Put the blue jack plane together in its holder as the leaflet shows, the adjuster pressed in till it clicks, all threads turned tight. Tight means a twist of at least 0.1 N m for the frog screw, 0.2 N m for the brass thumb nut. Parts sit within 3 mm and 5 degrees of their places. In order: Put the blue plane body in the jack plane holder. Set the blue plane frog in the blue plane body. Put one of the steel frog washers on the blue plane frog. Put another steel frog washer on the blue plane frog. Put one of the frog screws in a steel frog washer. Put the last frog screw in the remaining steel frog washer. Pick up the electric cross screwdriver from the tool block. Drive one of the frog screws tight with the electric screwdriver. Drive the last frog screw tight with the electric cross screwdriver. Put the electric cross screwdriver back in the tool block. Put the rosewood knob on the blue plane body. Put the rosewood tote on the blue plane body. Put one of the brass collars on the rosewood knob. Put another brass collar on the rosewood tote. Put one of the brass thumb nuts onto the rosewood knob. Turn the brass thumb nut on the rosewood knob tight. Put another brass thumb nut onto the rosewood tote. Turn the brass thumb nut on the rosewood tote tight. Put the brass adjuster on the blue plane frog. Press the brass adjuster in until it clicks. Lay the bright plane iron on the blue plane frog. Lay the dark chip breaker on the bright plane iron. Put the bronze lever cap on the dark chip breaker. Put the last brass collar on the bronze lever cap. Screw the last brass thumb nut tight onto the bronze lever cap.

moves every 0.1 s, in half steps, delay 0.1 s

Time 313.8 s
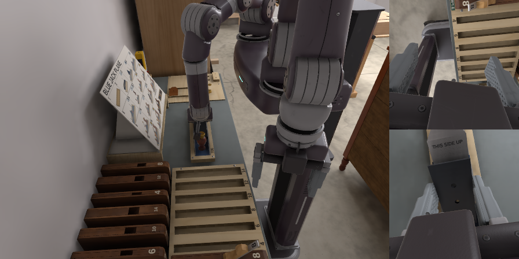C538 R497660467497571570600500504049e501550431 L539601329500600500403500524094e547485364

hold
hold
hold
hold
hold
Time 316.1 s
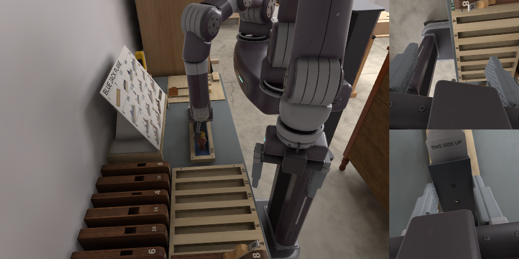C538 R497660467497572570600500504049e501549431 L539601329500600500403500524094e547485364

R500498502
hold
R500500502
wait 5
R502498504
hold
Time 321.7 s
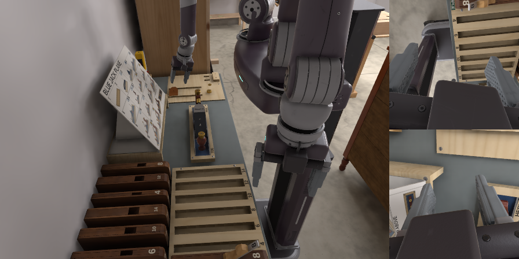C538 R469647533474596514594521526057e499525517 L539601329499600500403499524094e547485364

R484526542495510490500e468526540 Le500500502
R486524540495508490500e457520547 Le500500504
R488526539495506490500
R490528537495506490500
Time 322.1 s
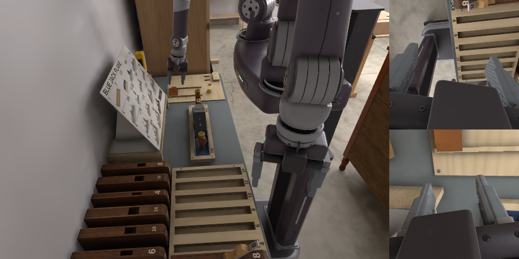C538 R465654543484598510598514517057e492531527 L539601329500600500403500524094e547485364

R491526533493506493500
R491526533493506493500
R491526533495506492500
R488534541495506490500
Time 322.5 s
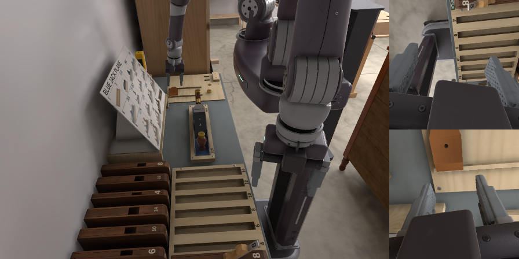C538 R462661551492600505599508512057e490540532 L539601329500600500403500524094e547485364

R485544554493508489500e484564540 Le500500502
R487538550493508493500
R492532539496506496500
R496514523
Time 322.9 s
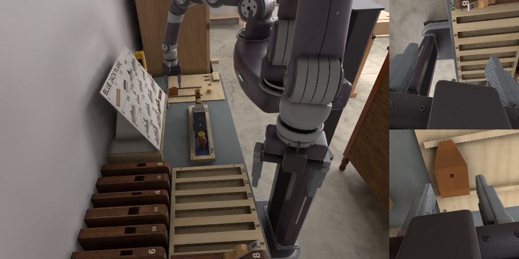C538 R459670561500600500600500506057e489552539 L539601329500600500403500524094e547485365

R501502506502502500500
hold
hold
hold
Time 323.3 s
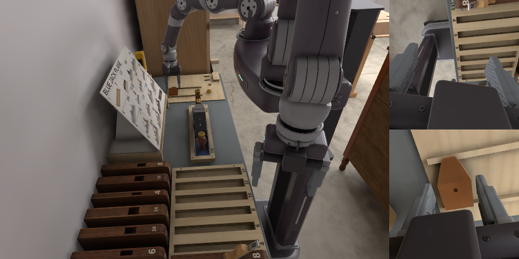C538 R459672563500600500600500505057e489556540 L539601329500600500403500524094e547485364

hold
hold
R500498498
hold
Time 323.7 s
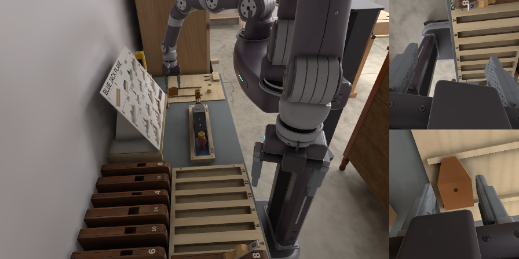C538 R459672564500600500600500505057e489556540 L539601330500600500403500524094e547485364

hold
hold
R504510498 Le503508514
R504520496
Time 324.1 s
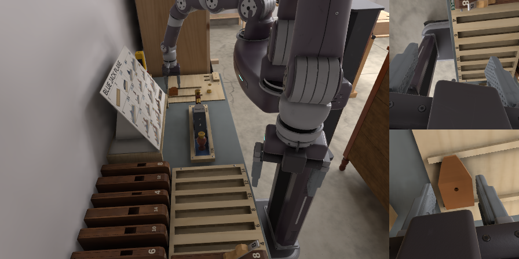C538 R458673563500600500600500505057e489557540 L539601330500600500403500524094e547486365

R504520496
R502516498
R502512498
hold
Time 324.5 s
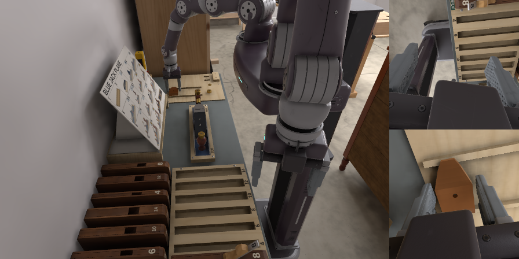C538 R459677563500600500600500505057e489561539 L539601330500600500403500524094e547486366

hold
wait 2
R502498498500500502460
R502498498500500502460
R502498500500500500460
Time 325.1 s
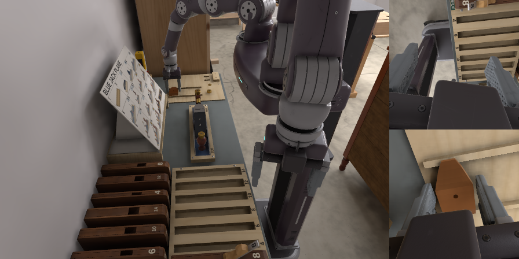C538 R459677563500600500600500505049e489561539 L539601330500600500403500524094e547486366

R502498500500500500490
R502498500500500500490
R502498500500500500490
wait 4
R502482498
R503466494
R508454481502500502500
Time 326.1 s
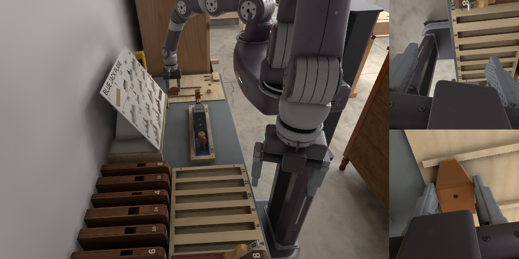C538 R459676562500600500600500505050e489560539 L539601330500600500403500524094e547486366

R514444464502500504500
R519436446505500508500
R523432433507500509500
R524432425505500512500
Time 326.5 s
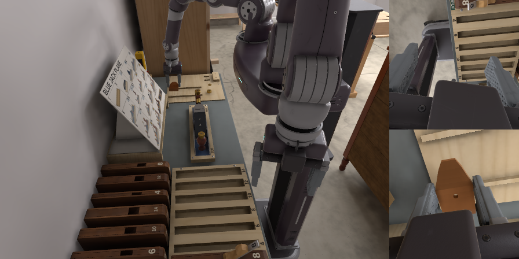C538 R461665555496600503600504505050e488544536 L539601330500600500403500524094e547486366

R526438421505500512500
R528444417505500514500
R525448413505500514500
R525452409505500514500
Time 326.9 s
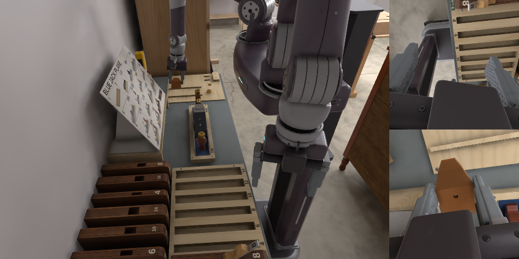C538 R467651538486599509599514505050e488526527 L539601329500600500403500524094e547486366

R529458409509500513500
R529464409517502508500
R531468412524502502500
R535474414529502493500
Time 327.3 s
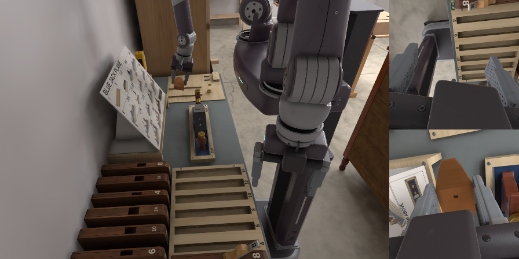C538 R473641516477595520597523506050e486516501 L539601329500600500403500524094e547486366

R537482414531504489500
R539488412531506489500
R539492412531506489500
R538498416531504489500
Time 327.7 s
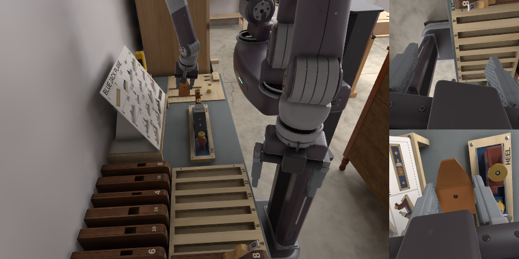C538 R481637496484589544599514507050e486517466 L539601329500600500403500524094e547486366

R536506420533504489500
R535512426531506489500
R535518430525504489500
R535530428517502492500
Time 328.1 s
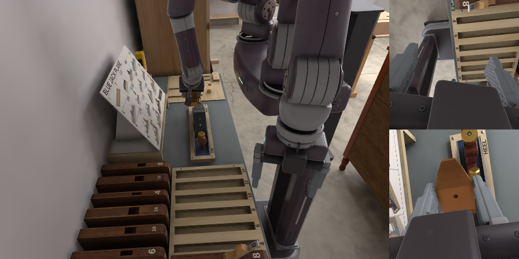C538 R489638480492577563600505506050e492524444 L539601329500600500403500524094e547486366

R535540428512502495500
R528546443
R518550460
R508552481
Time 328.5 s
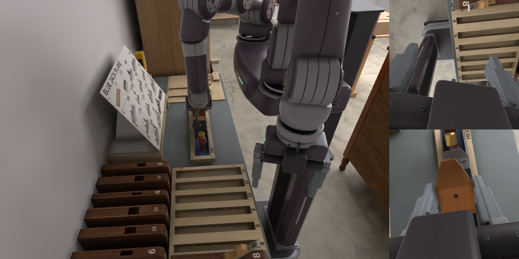C538 R497646465496570571600500505050e501536428 L539601329500600500403500524094e547486366

R502554496
R498550502
R498540502
R500520500
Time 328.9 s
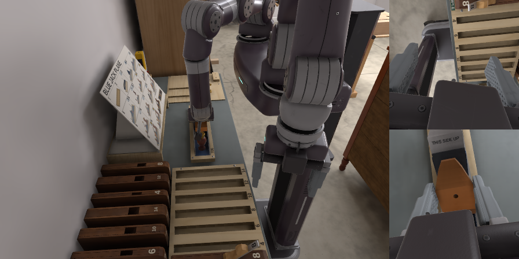C538 R498657463497570571600500505050e502547426 L539601329500600500403500524094e548486366

hold
hold
R500498502
R500500502
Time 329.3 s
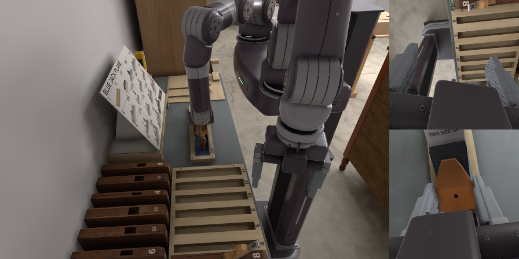C538 R498660463496571570600500505050e501550426 L539601329500600500403500524094e547486366

hold
R500500502
R499502506
R499504508
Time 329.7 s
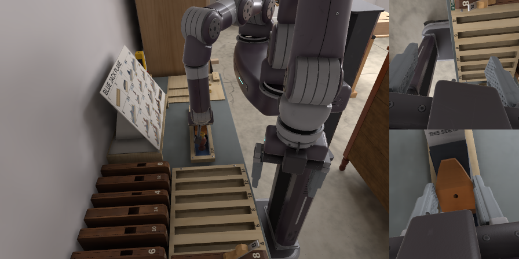C538 R497661463496571570600500505050e501550426 L539601329500600500403500524094e547486366

R499504508
R499504508
R501506508
R501506508
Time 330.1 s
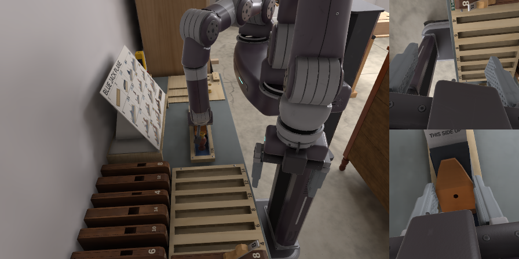C538 R497662465496571570600500505050e500552427 L539601329500600500403500524094e547486366

R501504508
R501504508
R501504510
R501504510
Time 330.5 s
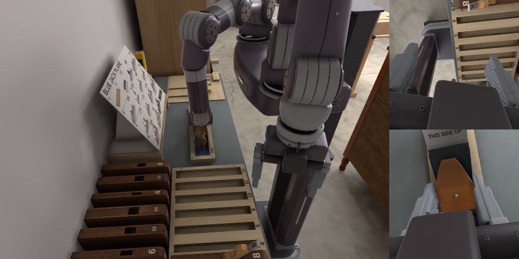C538 R497664466496571570600500505050e499553427 L539601329500600500403500524094e547486366

R501506508
R501506508
R501504508
R501504508
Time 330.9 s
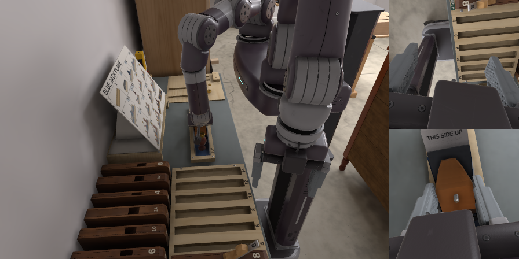C538 R497665468496571570600500505050e499555428 L539601329500600500403500524094e547486366

R501504508
R501504508
R502498502
hold
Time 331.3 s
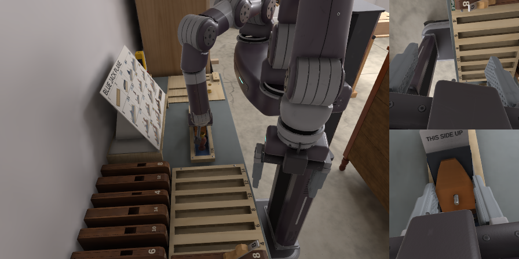C538 R497666468496571570600501505050e498556428 L539601329500600500403500524094e547486366

hold
hold
hold
hold
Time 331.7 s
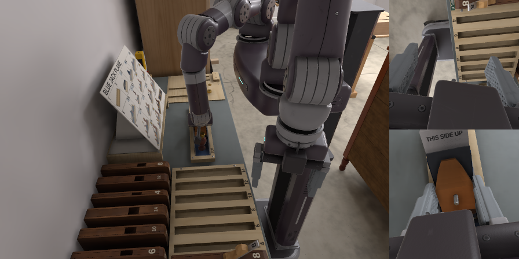C538 R497666468496571570600500505050e498555428 L539601329500600500403500524094e547486366

R500498502500502500510
R500498502500502500507
hold
hold
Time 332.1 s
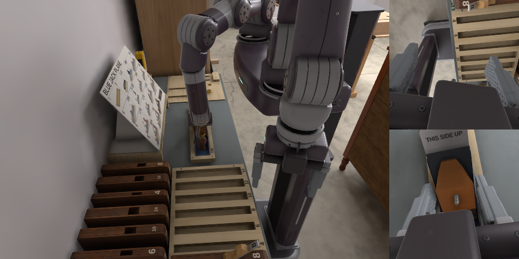C538 R497666468497571570600500504057e498555428 L539601329500600500403500524094e547486366

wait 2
Re507500505
Re513500513 Le500498496
R502500504e516500516
Re516500514
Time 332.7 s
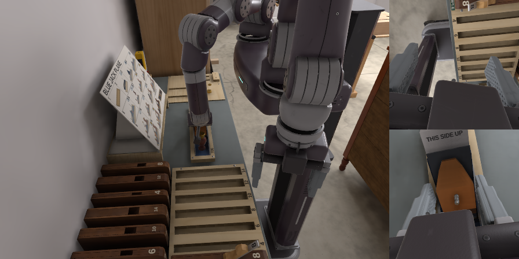C538 R497666468497571571600500504057e500556431 L539602329500600500403500524094e547486366

Re516500514
Re516500518
Re518502520
R502496498e518498516
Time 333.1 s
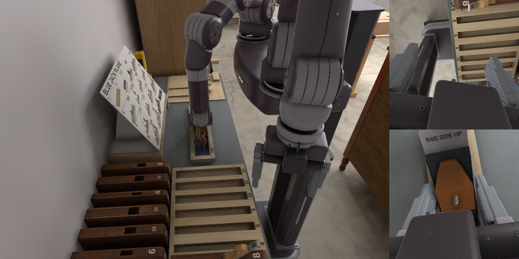C538 R497666468497571570600500504057e503556434 L539601329500600500403500524094e547486366

R503484486e516486502
R502472476
R500468478
R501468486
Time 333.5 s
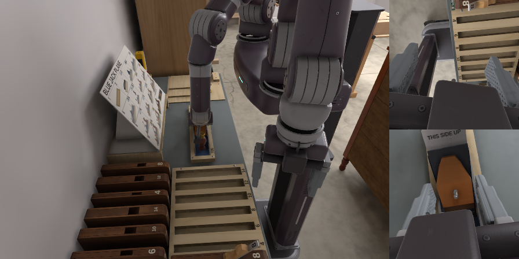C538 R497662464497571570600500504057e507552434 L539601329500600500403500524094e547486366

R503458506500500500500
R503450528
R503446546498498500500
R503448552496496498500
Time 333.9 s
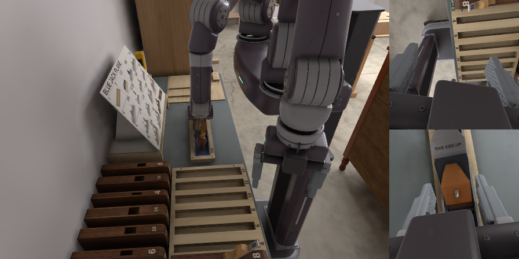C538 R497652467496572570600501505057e507541438 L539601329500600500403500524094e547486366

R503458546493490493500
R502470538491482487500
R501478532488476485500
R501482532488472483500
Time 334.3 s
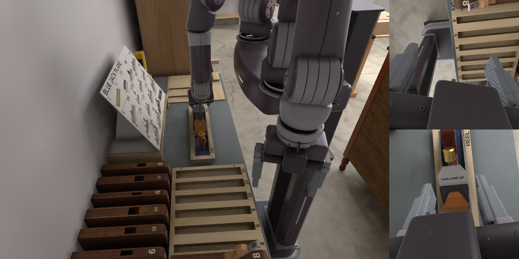C538 R497644476494577564599494516057e506529446 L539601329500600500403500524094e547486366

R501484532488472483500
R502482534488472485500
R502482538487470487500
R502484540487470487500
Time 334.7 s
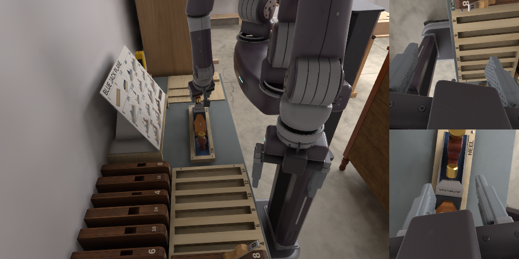C538 R497640482491582556593486535057e505524453 L539601329500600500403500524094e547486366

R503486544487470489500
R503486550485470491500
R502486560483470494500
R503488568481472496500e547476608 Le500500502
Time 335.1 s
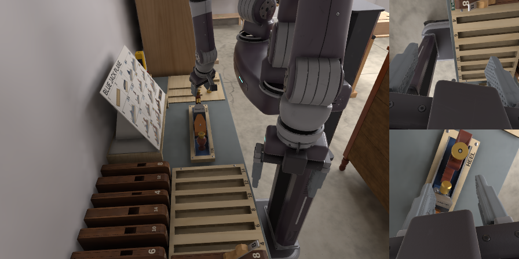C538 R497637492487589543580484558057e507516469 L539601329500600500403500524094e547486366

R506494578480480500500e568486612 Le500500500
R506500582478490504500e573494601 Le500500498
R508502574478506504500e554502577 Le500498496
R506506562480518504500
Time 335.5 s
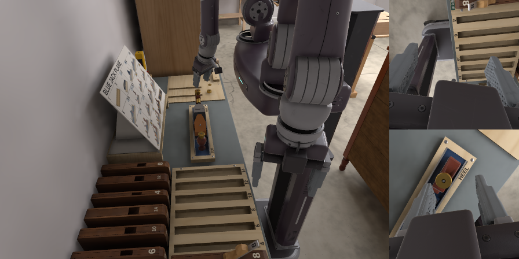C538 R498636511481595523570496571057e524513496 L539601329500600500403499524094e547486365

R504510560480526502500
R505514564482530498500
R508522576485532495500
R511530585489534495500
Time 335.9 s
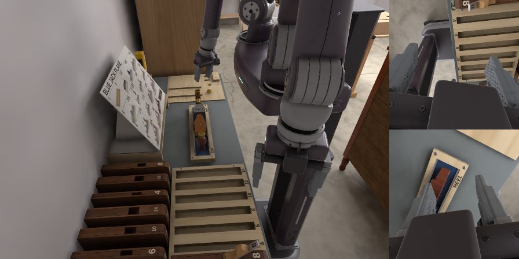C538 R500638522484598513581506559057e527516504 L539601329500600500403499524094e547485365

R513536591493534495500
R513542591495532492500 Le501504508
R513548591495530492500
R515554589495528494500
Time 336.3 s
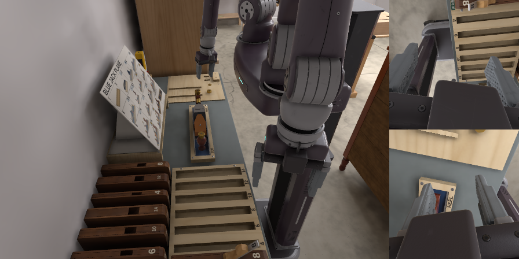C538 R503647544492599507594505534057e520524529 L539601329499600500403499524094e548486366

R515556587495524494500
R514556579495520494500
R512548561498516496500
R509536545498512498500
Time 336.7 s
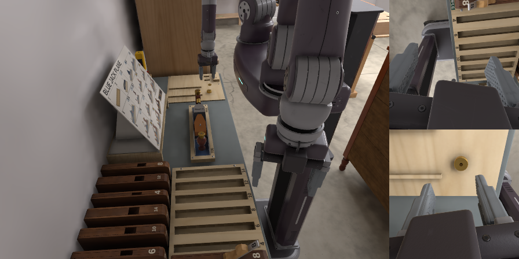C538 R507658561497600503598503520057e517532547 L539601330500600500403499524094e547486366

R506530540498510498500
R506530538500510498500
R509538545500510498500
R512546555498510496500
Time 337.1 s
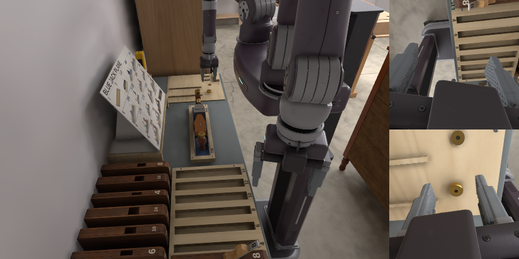C538 R509667571498600501599502511057e518543560 L539601330500600500403500524094e547486366

R511538551498510498500
R508524537500508500500
R504512520
hold
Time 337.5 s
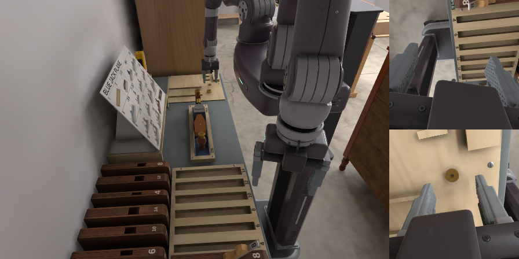C538 R511675581500600499600501504057e521551562 L539601330500600500403500524094e547486366

R500498498502500500500
hold
hold
hold
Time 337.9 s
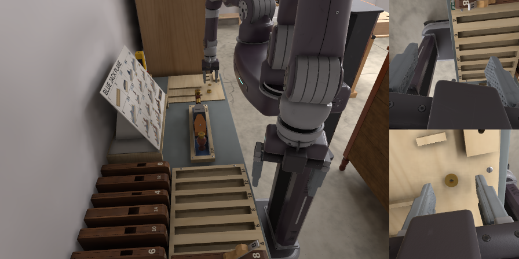C538 R511675581500600499600500504057e521551562 L539601330500600500403500524094e547486366

hold
hold
R498498498
hold
hold
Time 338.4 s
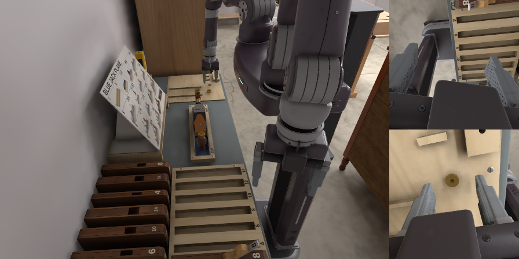C538 R511675581500600499600500504057e521551562 L539601330500600500403500524094e547486366

hold
R500502500500500500473
R500506500
R498506502
R498506504
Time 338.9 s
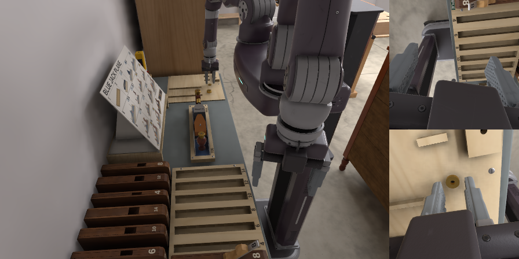C538 R511676582500600499600500504030e521552562 L539601330500600500403500524094e547486366

R498508502
R500510500
R500510500
R500508500502500500500
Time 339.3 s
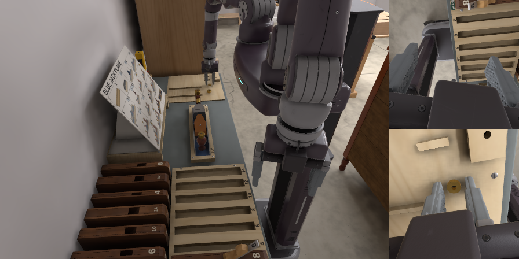C538 R511678582500600499600500504030e521555562 L539601330500600500403500524094e547486366

R500506498
R500504498
R500504498
R502504498
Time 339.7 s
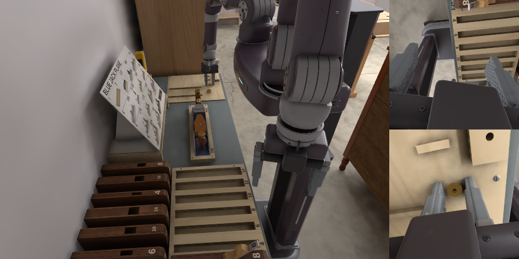C538 R510680582500600500600500504030e520556562 L539601330500600500403500524094e547486366

R500498498
hold
hold
hold
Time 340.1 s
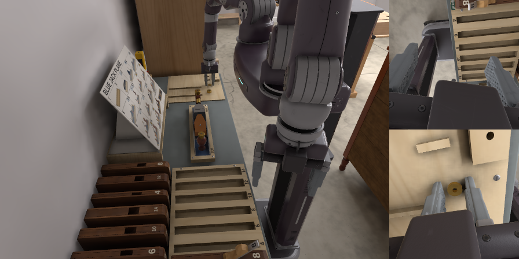C538 R510680582500600500600500504030e520556562 L539601330500600500403500524094e547486366

R502498500
hold
hold
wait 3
R500496498500500500496
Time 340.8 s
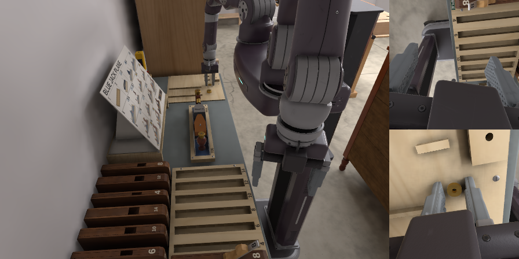C538 R511679582500600500600500504030e520556562 L539601330500600500403500524094e547486366

hold
R502498498500500500496
hold
R500500500500500500496
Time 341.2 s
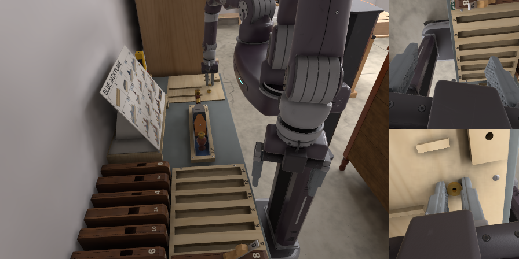C538 R511679582500600500600500504022e520555562 L539601330500600500403500524094e547486366

hold
R500498498500500500496
hold
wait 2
R500482498
